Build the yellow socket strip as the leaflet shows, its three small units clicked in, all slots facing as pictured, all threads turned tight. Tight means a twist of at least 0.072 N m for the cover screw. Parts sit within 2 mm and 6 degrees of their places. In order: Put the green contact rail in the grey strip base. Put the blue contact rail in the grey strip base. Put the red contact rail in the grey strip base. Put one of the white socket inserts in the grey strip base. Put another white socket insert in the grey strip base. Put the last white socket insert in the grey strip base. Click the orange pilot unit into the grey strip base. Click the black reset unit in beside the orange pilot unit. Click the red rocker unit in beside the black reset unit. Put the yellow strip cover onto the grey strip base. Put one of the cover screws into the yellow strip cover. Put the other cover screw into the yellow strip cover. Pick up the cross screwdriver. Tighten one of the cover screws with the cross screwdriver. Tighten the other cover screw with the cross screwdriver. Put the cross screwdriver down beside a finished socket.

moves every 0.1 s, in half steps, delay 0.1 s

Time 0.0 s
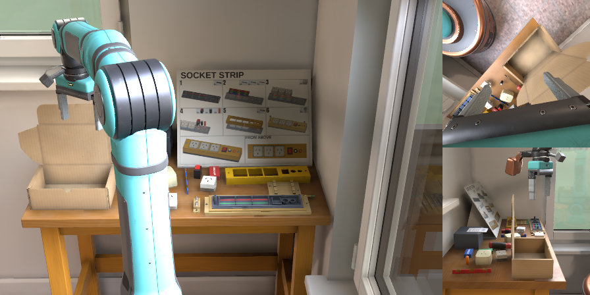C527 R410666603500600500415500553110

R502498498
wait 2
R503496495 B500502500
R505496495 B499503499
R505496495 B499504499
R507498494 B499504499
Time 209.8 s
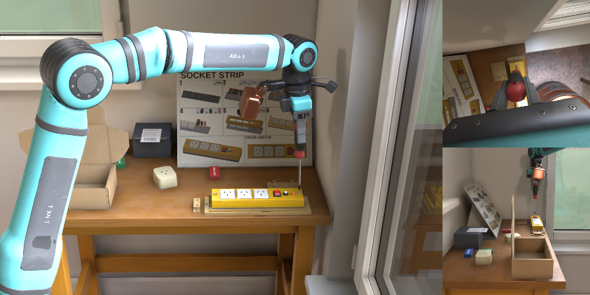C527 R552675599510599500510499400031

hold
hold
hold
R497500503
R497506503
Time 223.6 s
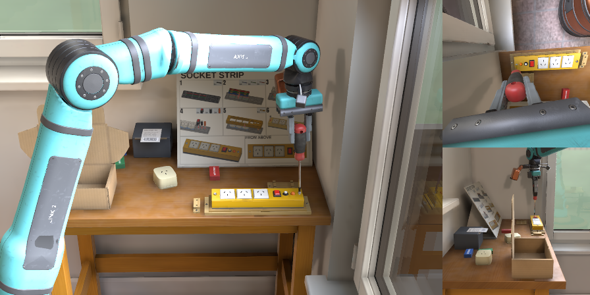C527 R552676599507600496403506477031

R498496500490364500500
R498496500490360500500
R498496500490360500500
R498496498490360500500
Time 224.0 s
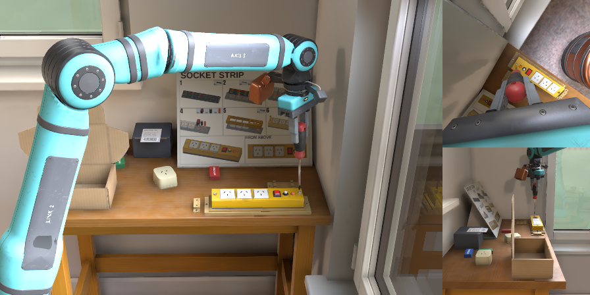C527 R552675599509600498440504420031

R498496500492374500500
R498496500494412499500
hold
hold
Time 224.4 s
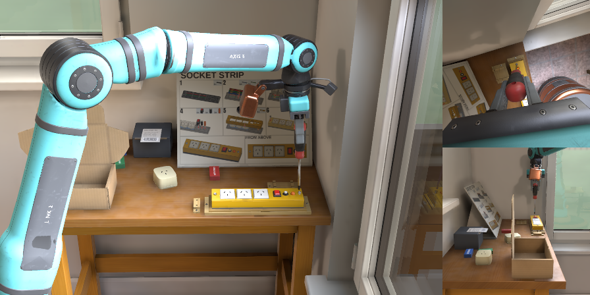C527 R552675599510599500505499400031

hold
R498496498
R498496498500498500500
hold
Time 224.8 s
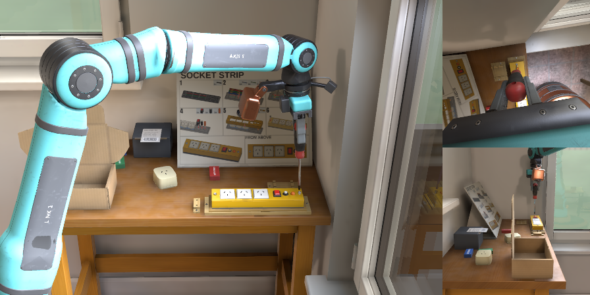C527 R552675599510599500510499401031

hold
hold
R498502500
R498506500
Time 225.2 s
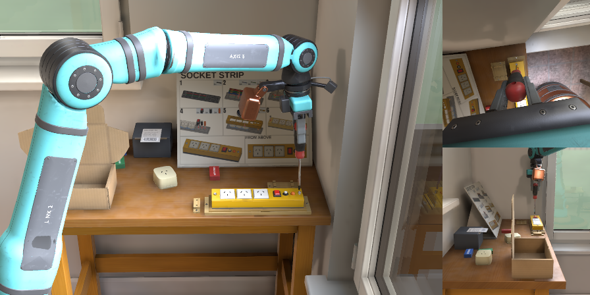C527 R552675599510599500511499401031

R498512500
R498514498500506498500
R498512498504542499500
R496506499506586501500
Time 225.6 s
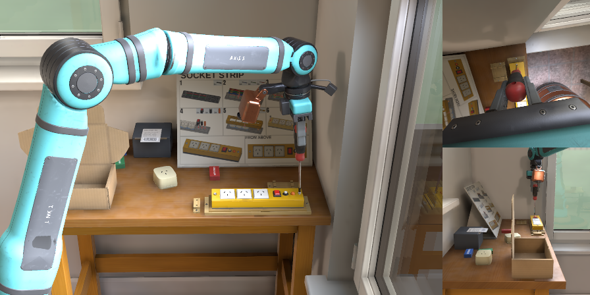C527 R552677599511599500510499400031

R498504500508624500500
R496504501511644502500
R496504501511652502500
R496504501513656501500
